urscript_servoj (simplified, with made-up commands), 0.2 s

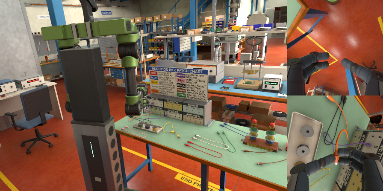R joints -9 -14 116 -1 -110 0, 423 -169 144, 53 7 -85, 83 15 53, 4, tips 0 -8 126, 12 13 130, -12 13 131. L joints 2 -18 112 -43 -97 -65, 372 320 110, 25 12 -96, -43 90 0, 26, tips 0 22 129, 12 -21 131, -12 -21 131. Torso joints 816. Base. Camera -1085 -720 838, 89 33 -33, 32 -94 -9
right: servoj([-0.1611, -0.2474, 2.0328, -0.0195, -1.9231, -0.0050])
right: rq_move(248)
right: set_thumb([0.000, -0.008, 0.126])
right: set_index([0.012, 0.013, 0.130])
right: set_middle([-0.012, 0.013, 0.131])
left: servoj([0.0291, -0.3082, 1.9474, -0.7492, -1.6855, -1.1307])
left: rq_move(202)
left: set_thumb([0.000, 0.022, 0.129])
left: set_index([0.012, -0.021, 0.131])
left: set_middle([-0.012, -0.021, 0.131])
set_torso([0.816])
set_base([0.000, 0.000, 0.0000])

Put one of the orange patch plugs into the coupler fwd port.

right: servoj([-0.0422, -0.2040, 1.9500, -0.2480, -1.8763, -0.5101])
right: rq_move(255)
right: set_thumb([0.000, 0.009, 0.112])
right: set_index([0.012, -0.004, 0.120])
right: set_middle([-0.012, -0.007, 0.119])
